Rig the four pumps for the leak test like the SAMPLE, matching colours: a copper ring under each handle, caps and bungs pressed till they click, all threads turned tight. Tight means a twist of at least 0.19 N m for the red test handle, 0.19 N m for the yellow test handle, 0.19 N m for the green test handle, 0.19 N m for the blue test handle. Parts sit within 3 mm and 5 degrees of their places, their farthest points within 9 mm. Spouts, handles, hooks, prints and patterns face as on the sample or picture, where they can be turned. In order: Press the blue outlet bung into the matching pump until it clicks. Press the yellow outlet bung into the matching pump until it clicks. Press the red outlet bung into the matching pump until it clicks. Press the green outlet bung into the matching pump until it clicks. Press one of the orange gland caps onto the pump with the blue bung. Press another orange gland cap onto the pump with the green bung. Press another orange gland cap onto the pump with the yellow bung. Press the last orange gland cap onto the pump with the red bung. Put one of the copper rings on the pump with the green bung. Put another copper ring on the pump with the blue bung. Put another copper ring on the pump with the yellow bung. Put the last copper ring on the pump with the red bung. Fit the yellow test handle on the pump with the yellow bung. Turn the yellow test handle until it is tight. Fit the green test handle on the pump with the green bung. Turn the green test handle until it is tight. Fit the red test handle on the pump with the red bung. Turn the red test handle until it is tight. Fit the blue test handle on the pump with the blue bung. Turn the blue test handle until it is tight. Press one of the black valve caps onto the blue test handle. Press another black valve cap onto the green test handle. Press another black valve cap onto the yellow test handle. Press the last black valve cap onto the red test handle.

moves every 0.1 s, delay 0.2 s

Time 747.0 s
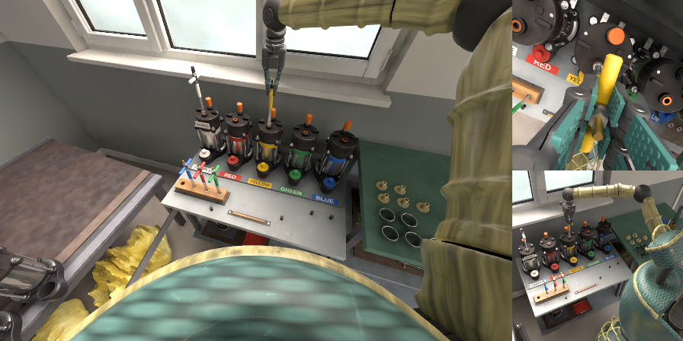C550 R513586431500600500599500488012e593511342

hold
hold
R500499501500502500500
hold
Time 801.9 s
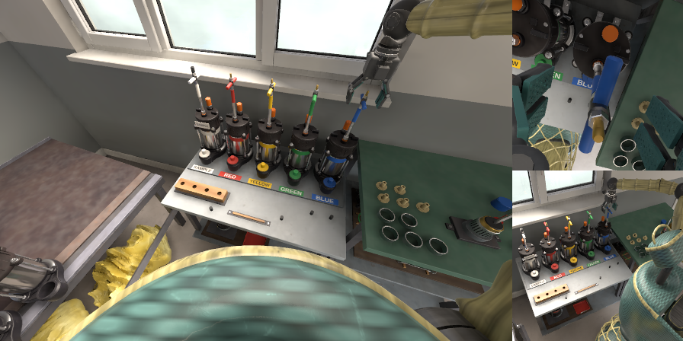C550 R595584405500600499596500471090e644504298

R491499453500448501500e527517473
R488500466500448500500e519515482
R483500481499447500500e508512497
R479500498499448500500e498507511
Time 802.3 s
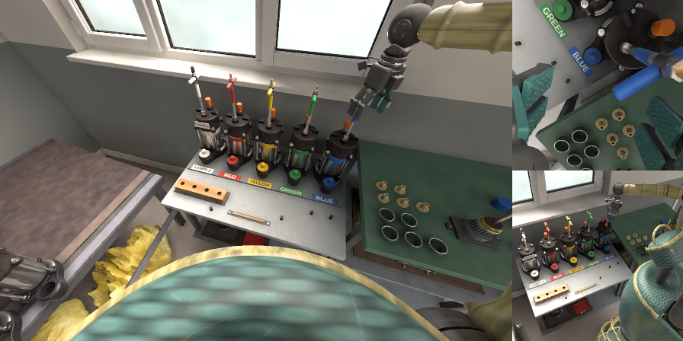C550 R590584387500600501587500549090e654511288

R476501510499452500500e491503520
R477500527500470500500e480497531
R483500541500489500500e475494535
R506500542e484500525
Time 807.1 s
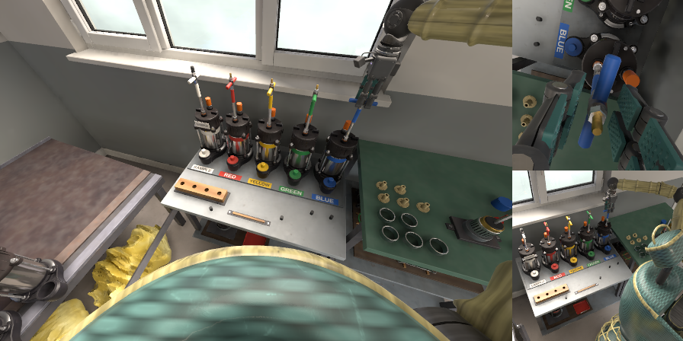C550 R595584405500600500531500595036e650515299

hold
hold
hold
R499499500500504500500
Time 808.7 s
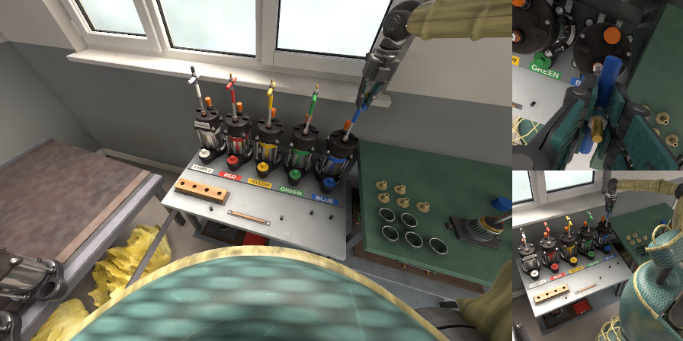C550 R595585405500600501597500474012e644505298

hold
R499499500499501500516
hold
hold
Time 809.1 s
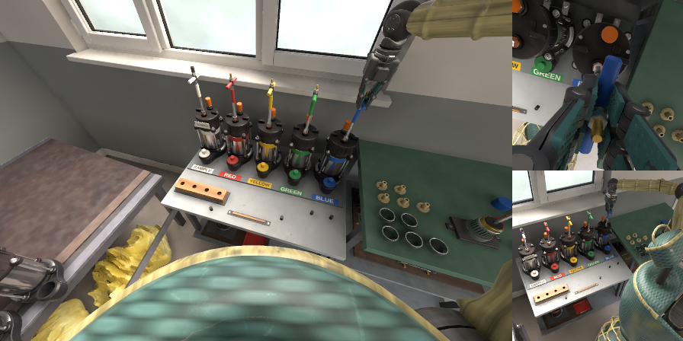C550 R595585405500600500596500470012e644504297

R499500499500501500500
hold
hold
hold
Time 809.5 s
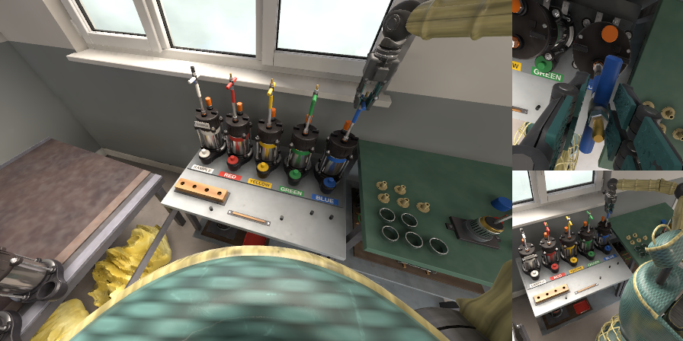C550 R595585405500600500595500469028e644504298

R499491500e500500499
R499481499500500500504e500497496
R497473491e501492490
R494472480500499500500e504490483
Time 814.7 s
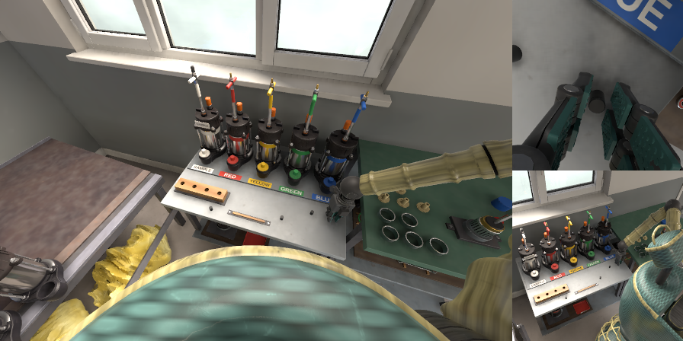C550 R586695347500600500600500496011e657548308

R499500500500500500496
hold
R500500500500500500504
hold
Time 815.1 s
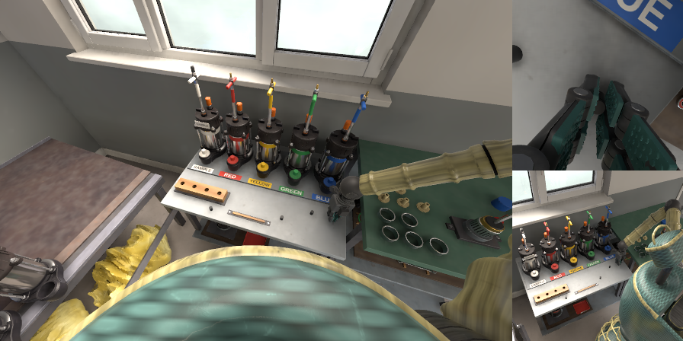C550 R586695347500600500600500496010e657548308

hold
hold
hold
R499492500e503498495
R499483501e505492491
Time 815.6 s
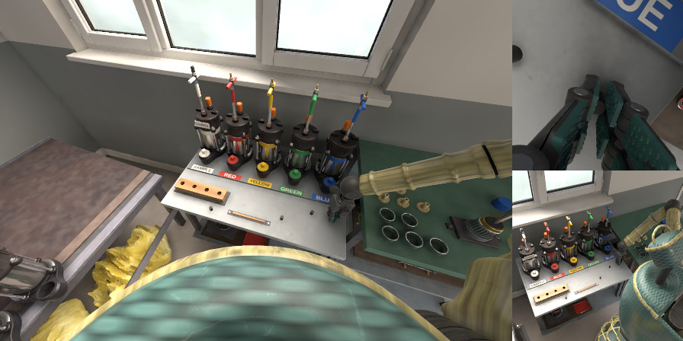C550 R586695347500600500600500496010e657548308

R499476502500498500500e505485489
R499471504500496500500e503482489
R498461507500495500500e503477485
R498450510499493500500e504472481
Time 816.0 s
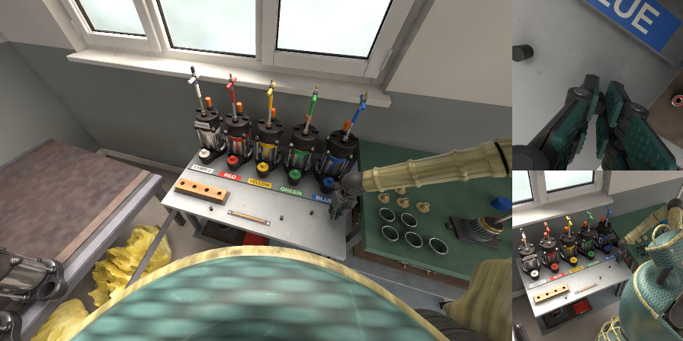C550 R586688347500600500600500498010e659546305

R498443511499491500500e504471478
R498439512500489499500e504472477
R498438512500486499500e503473477
R498438512499484500500e502475478
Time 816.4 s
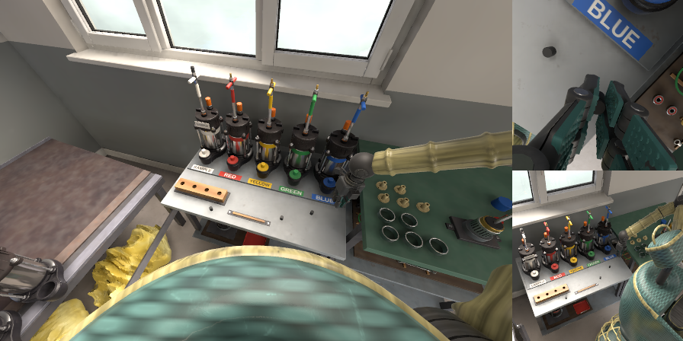C550 R586666352500600500600500510010e661534296

R498438513499482500500e501478479
R498437513500481500500e501481480
R498437513500479500500e500483482
R498437513499477500500e499484486
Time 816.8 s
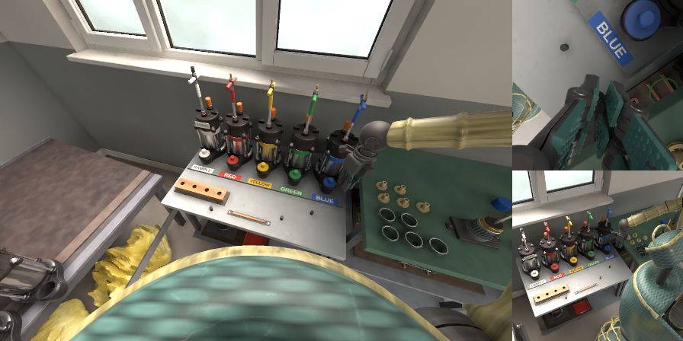C550 R585642356500600500595500530010e662524286

R498437514499476500500e497485489
R499438515500477499500e496485491
R499438517500477499500e495485494
R500439519500478500500e492484498
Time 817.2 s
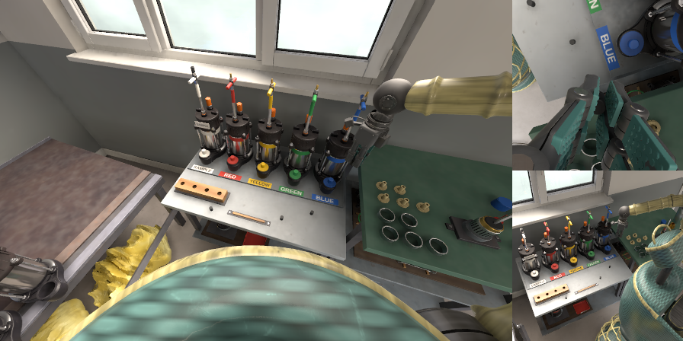C550 R585615362499600500580500560010e662517278

R501440523500480500500e490483502
R501442526500482500500e488483506
R503444531500484500500e485483511
R505448536500486500500e482483516
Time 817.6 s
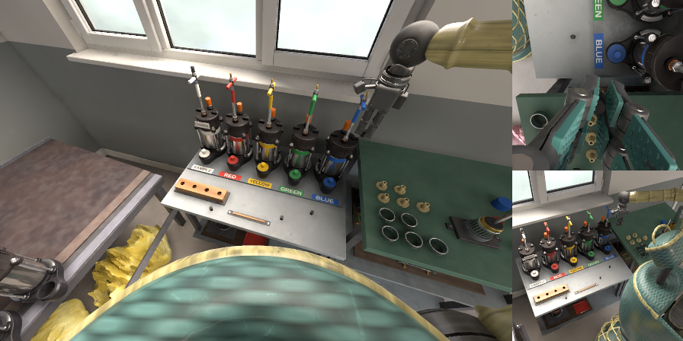C550 R585589370500600500557500582010e659511277

R508457545500488499500e479485523
R510470551500490499500e478490529
R511487551500492500500e480496531
R511500544501494500500e484501528
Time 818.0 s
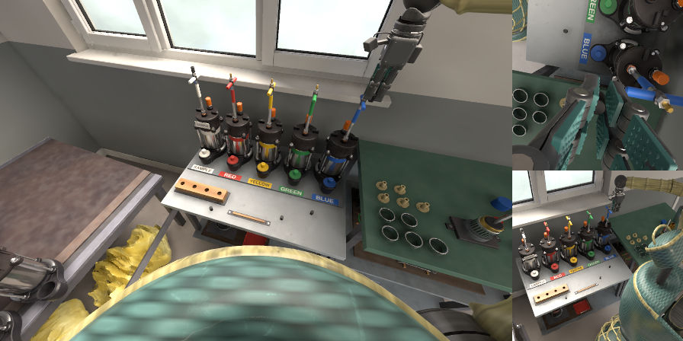C550 R588565388500600500537500593010e652504283

R509506532501496499500e489503521
R506506521
R502504511
R499502503501500500500
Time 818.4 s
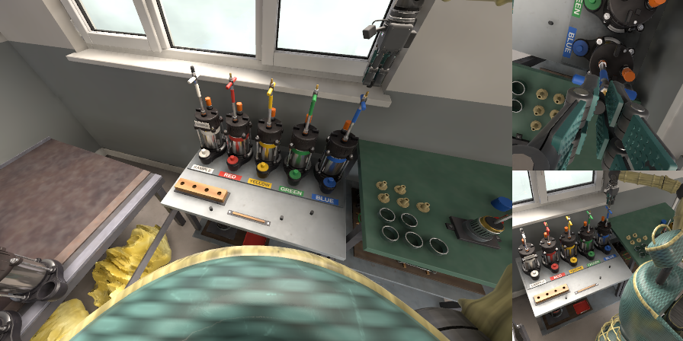C550 R592564403500600499529501596010e645503295

hold
hold
R503504499
R506509499
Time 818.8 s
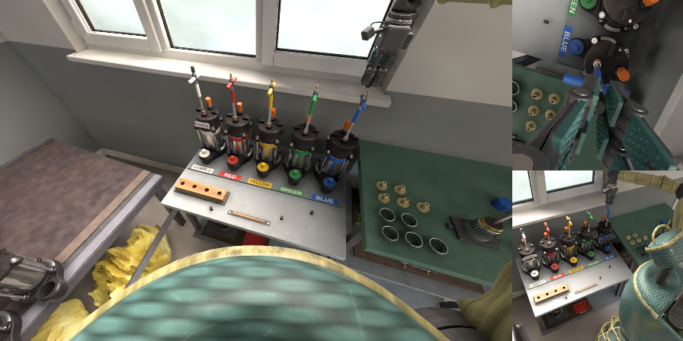C550 R593565406500600500529500596010e644504297

R505510499
R502509499
R500508499
R499509500
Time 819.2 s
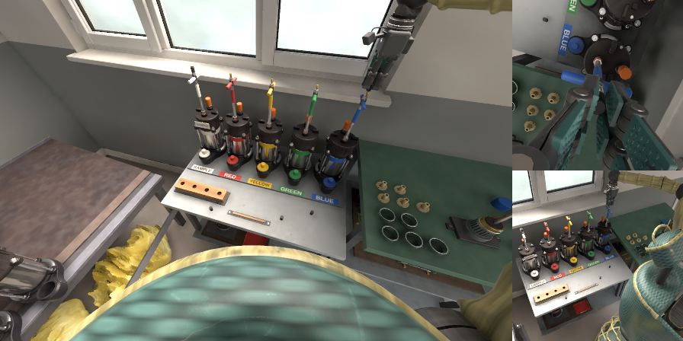C550 R595569405500600500529500596010e645505296

R499512500
R500516500
R500516500
R500518500e504509503
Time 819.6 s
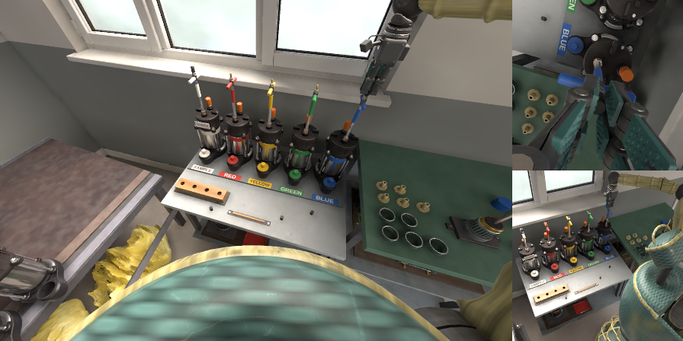C550 R595573405500600500529500596010e646506297

R500519500
R500518500
R500511500
R500503500
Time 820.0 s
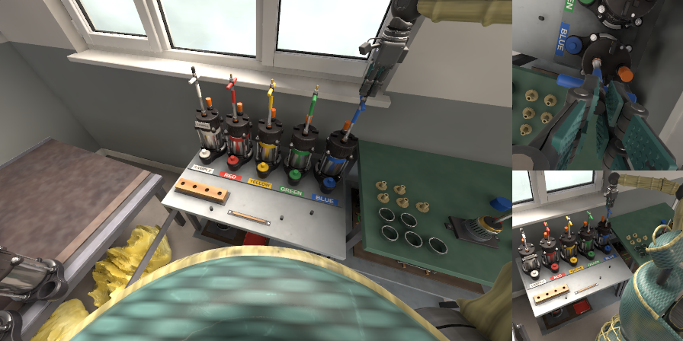C550 R595574406500600501529499596010e647507297

R500502500
hold
hold
R499501500
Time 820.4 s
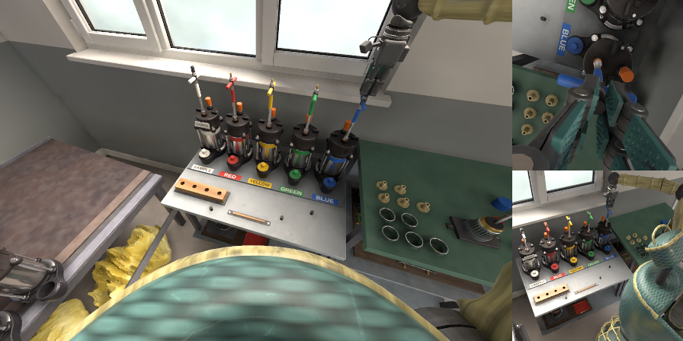C550 R595573405500600500529500596010e646507297

R499500500499500500518
hold
R499500500500500500500
hold
hold
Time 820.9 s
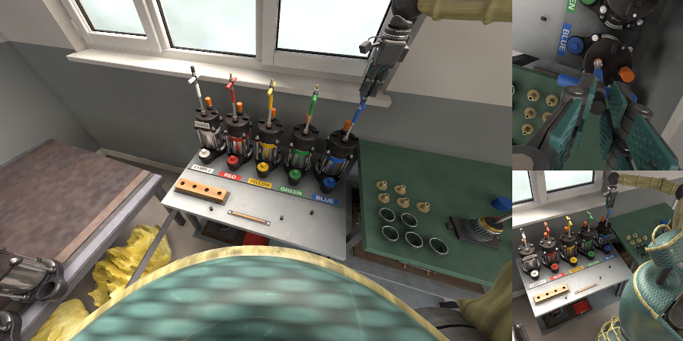C550 R595574405500600500529500596026e646507297

R500499500
hold
hold
hold
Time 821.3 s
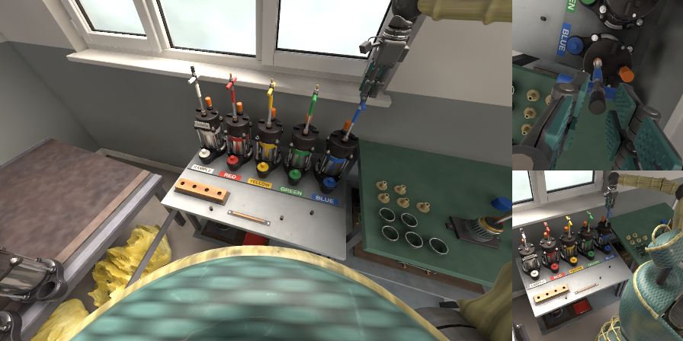C550 R595574405500600500529500596028e646507297

R499491499
R498483497500500500504
R494478487
R491480476e507495484
R487490467e511499480
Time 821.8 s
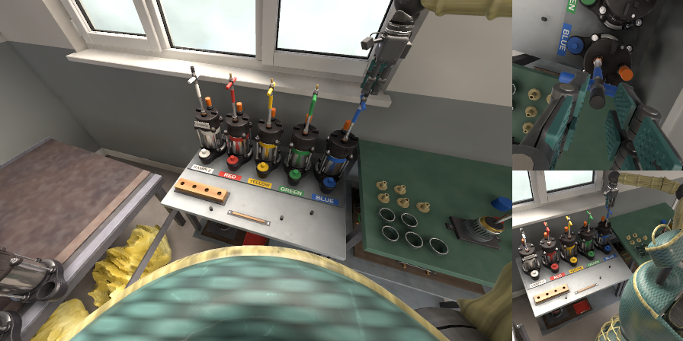C550 R595570405500600500529500596029e646505296

R483505462e513502480
R480524461e514506483
R479537462e514510487
R479546464e512513492
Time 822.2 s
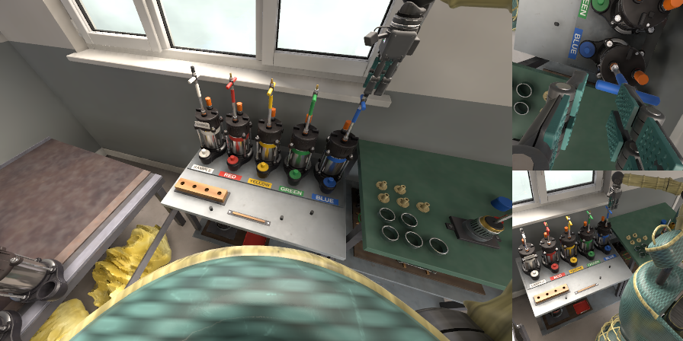C550 R590566392500600501529499596032e650504288

R480549468e510513496
R482551471e508513500
R482552474e506513504
R483553476e504513507
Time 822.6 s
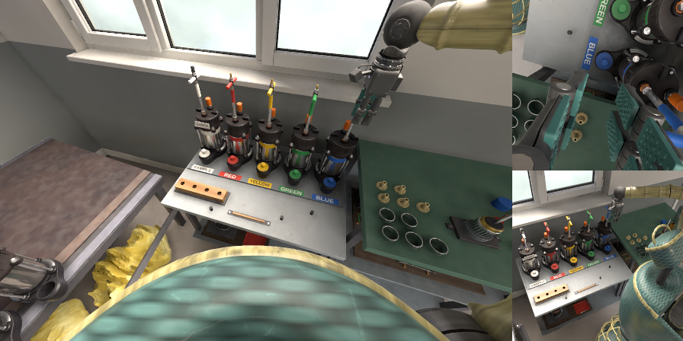C550 R581585377501600500529499596032e655509284

R485553477e502513510
R486555478e501514513
R487556481e499514516
R488557483e497515519
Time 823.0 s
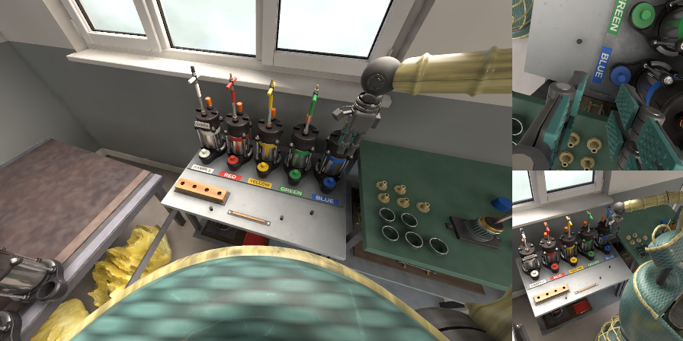C550 R574608366500600500529500596032e657514287

R490557484e496516521
R491558486e494518524
R492558488e492520527
R494559490e491522528
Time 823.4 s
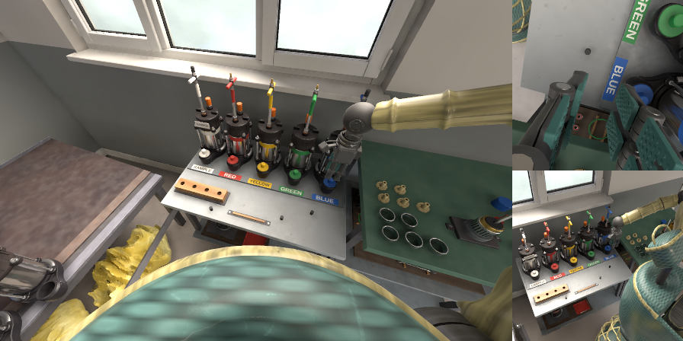C550 R569633359500600500529500596032e655520295

R495559492e490525529
R496559494e489528529
R497558495e489530528
R498552497e489529525
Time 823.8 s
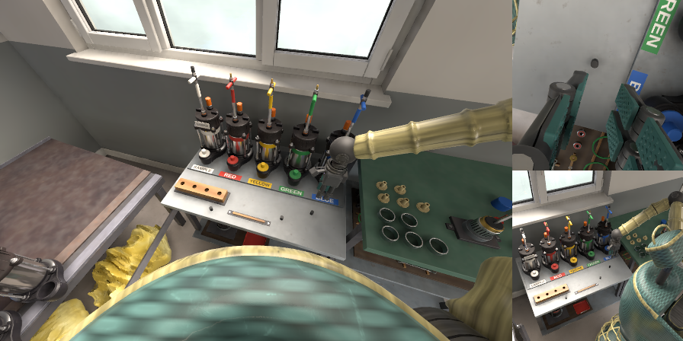C550 R566659354500600500529500596032e651530308

R499542499e492525519
R500530499e495519512
R500519499e497514507
R500508501
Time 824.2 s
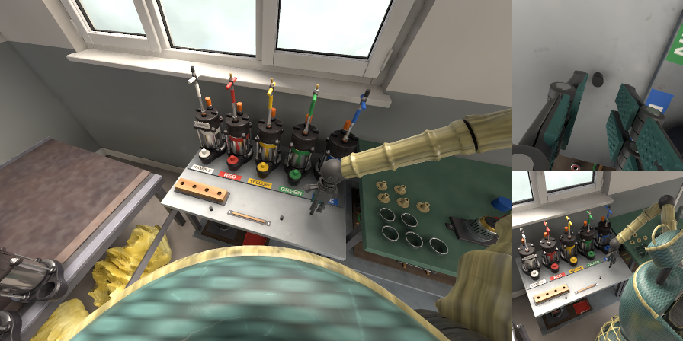C550 R565682353500600499529501596032e647542319

R500502500
hold
hold
R498508501
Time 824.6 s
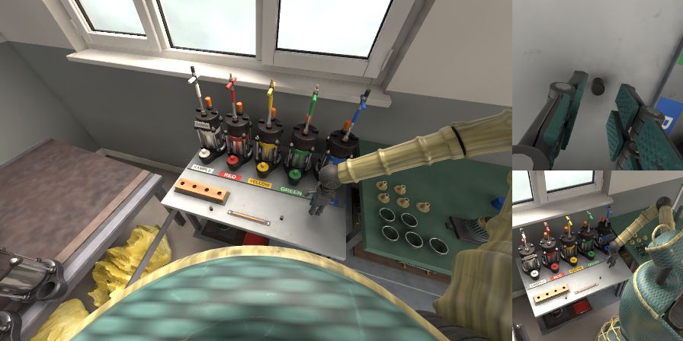C550 R565687353500600500529500596032e646545321

R496517501
R497521500
R499518500
R500511500
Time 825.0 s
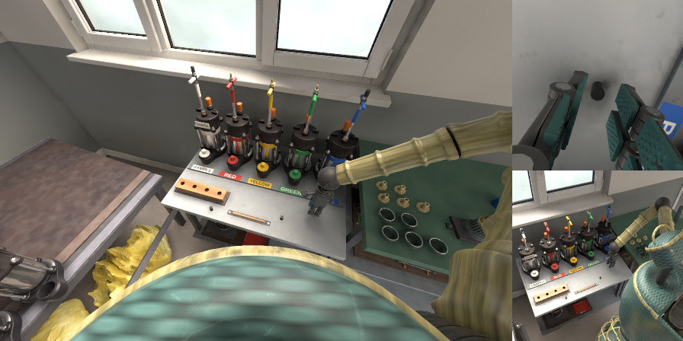C550 R565691353500600500529500596032e644547323

hold
hold
R499499500500500500475
hold
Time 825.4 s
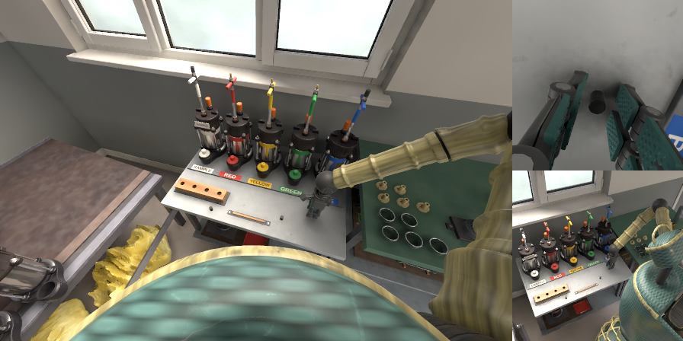C550 R564696353500600500529500596032e643551325

hold
hold
hold
R500500499500500500497
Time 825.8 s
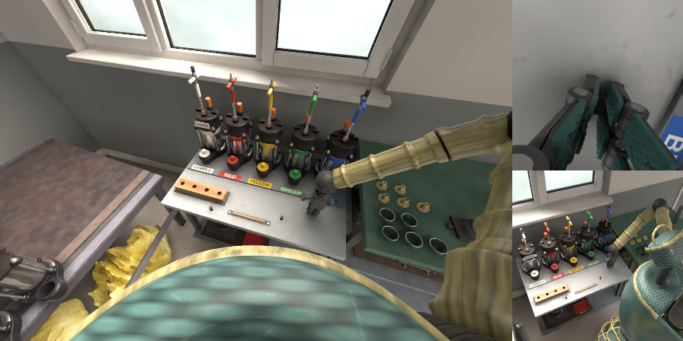C550 R564696353500600500529500596010e643550326

R500500499500500500497
R500499500500500499497
R499499500500500499497e502503499
R499500500500500500497e503503498
R500500500500500500497
R500500500500500500497
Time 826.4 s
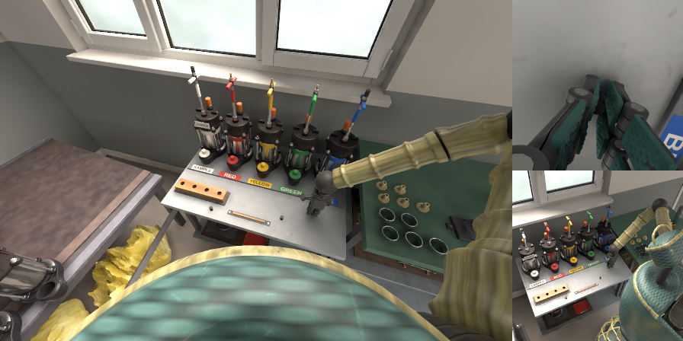C550 R564696353500600500529500596010e643551325

R499500500500500500497
R500500500500500500497
R500498500500500500497
R500492500500500500497
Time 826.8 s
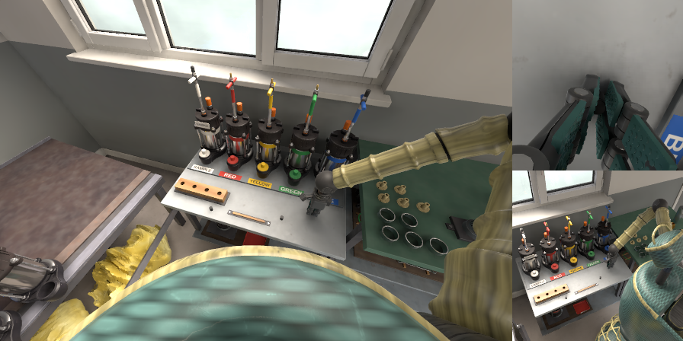C550 R564696353500600500529500596010e643551325

R499483500500500500497
R499470500500500500497
R499459501500500500497e508475484
R498449503500500500497e511471479
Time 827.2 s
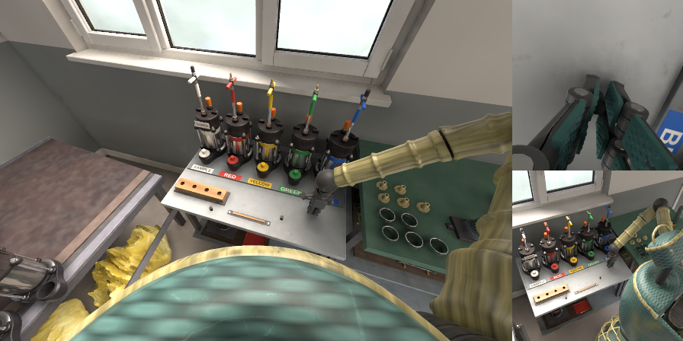C550 R564692353500600500529500596010e644548324

R498444504500500500497e510468477
R497441506500500500497e507467477
R496439509499500500497e506470477
R495439512499500500497e503471479
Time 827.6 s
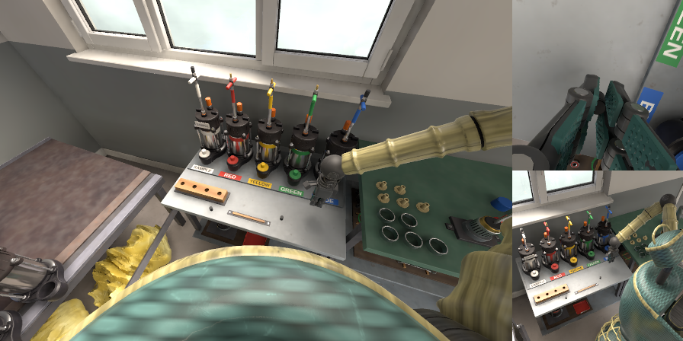C550 R564672354500600501529500596010e648536315

R495440514499500500497e501472482
R494441516499500499497e500475485
R493441519500500499497e496476488
R493443521500500500497e494477490
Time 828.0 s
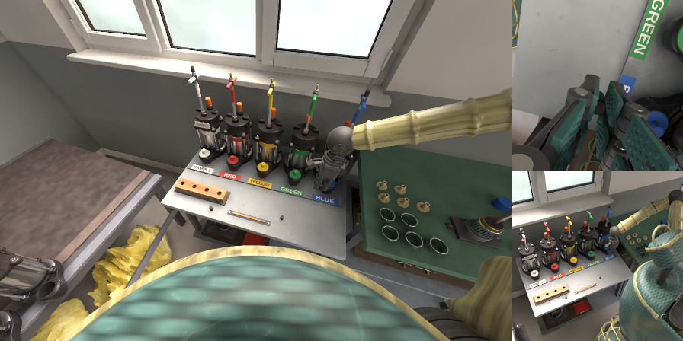C550 R563649358499600500529500596010e650523306

R492443523500500500497e491478494
R491445525499500500497e489480498
R490446528499500500497e486480501
R490448530500500500497e485481503
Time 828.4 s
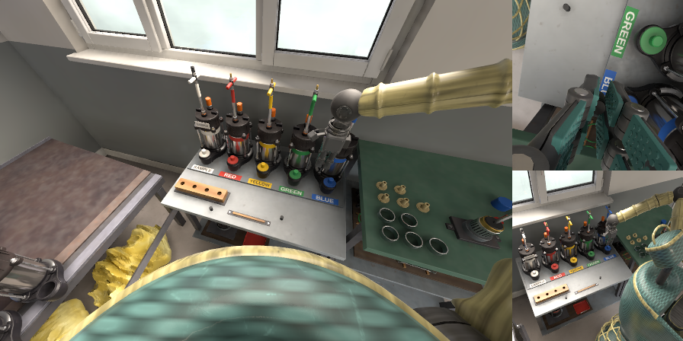C550 R560624366500600500529500596010e648514301

R490449531500500499497e483482506
R490449532500500499497e481483508
R490450534500500500497e479484510
R490451537500500500497e478485512
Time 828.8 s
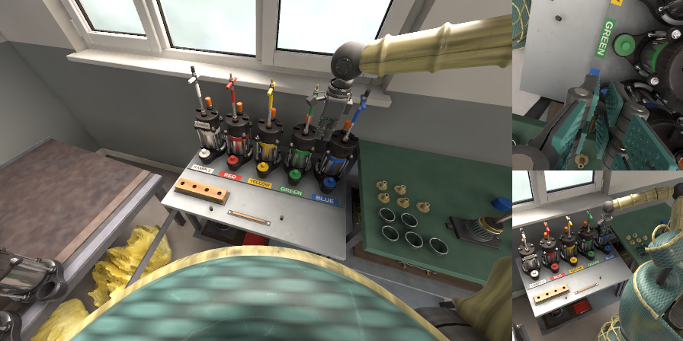C550 R556597379500600500529500596010e641505302

R491455538501500500497e476487514
R493458542501500500497e474489517
R496464544500500500497e473493520
R498474544500500500497e475498521
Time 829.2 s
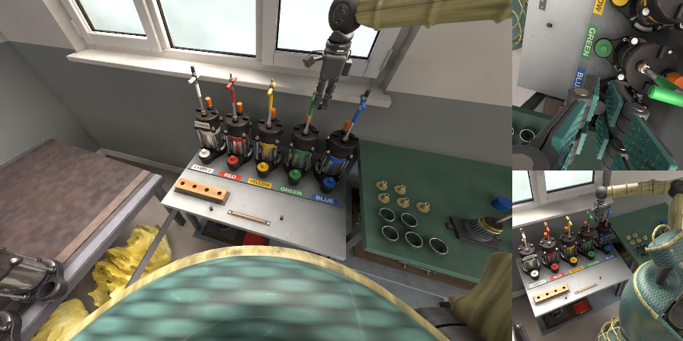C550 R551576395500600500529500596010e632499307

R501487540501500499497e479502520
R504498529501500499497
R504502519501500500497
R503503509501501500497
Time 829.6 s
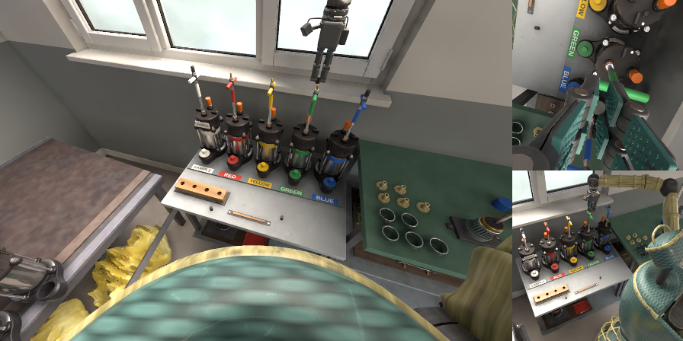C550 R551564413500600499529501596010e622498316

R500502503501500500497
R499500500501500500497
R499500499500500500497
R500500499500500500497
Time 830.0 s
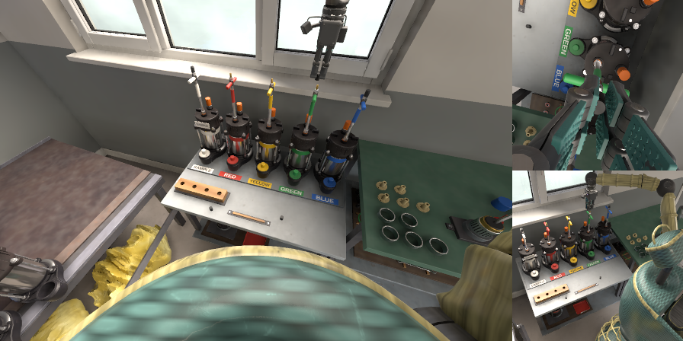C550 R552565418500600500529500596010e619499319

R503505500500500500497
R506510500500500500497
R505511499500500500497
R502509499500500500497
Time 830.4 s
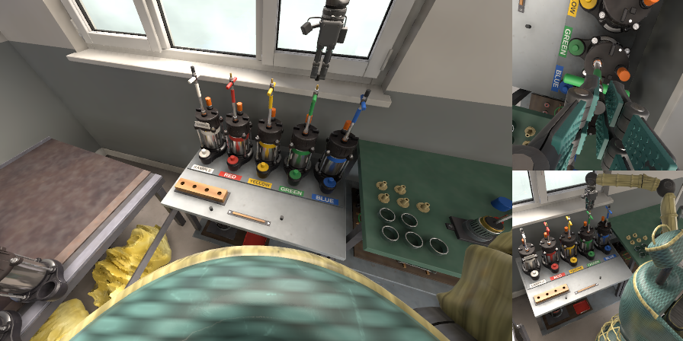C550 R552566418500600500529500596010e620499319

R500508499500500499497
R500508500500500499497
R500512500500500500497e503506503
R500516500500500500497e504508503
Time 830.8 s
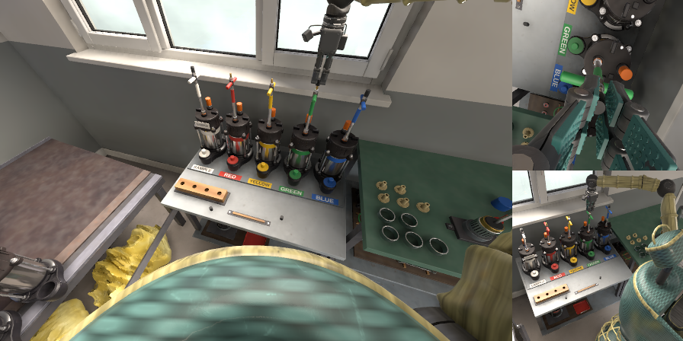C550 R554570418500600500529500596010e621500319

R500517500500500500497e503507503
R499518500500500500497
R500520501499500500497
R500518501499500500497
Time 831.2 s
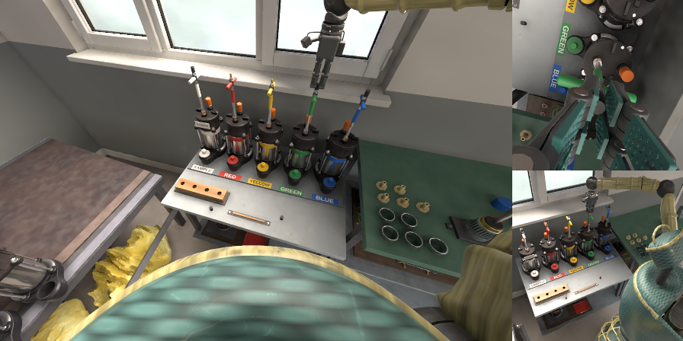C550 R554574419500600501529499596010e622502320

R500511501498500500497
R500504501498500500497
R500502500499500500497
R500502500500500500497
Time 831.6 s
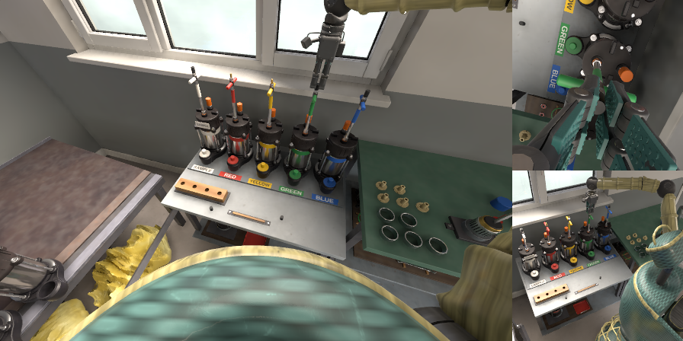C550 R554574419500600501529499596009e622502320

R500502500500500500497
hold
hold
R499501500
R499500500499500500518
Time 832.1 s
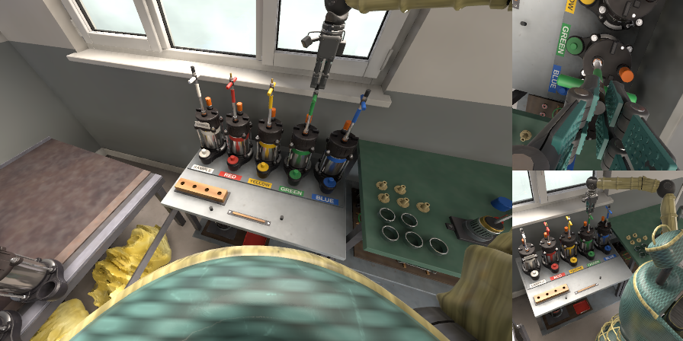C550 R554574418500600500529500596009e622502319

R500499500
hold
hold
hold
R499500500
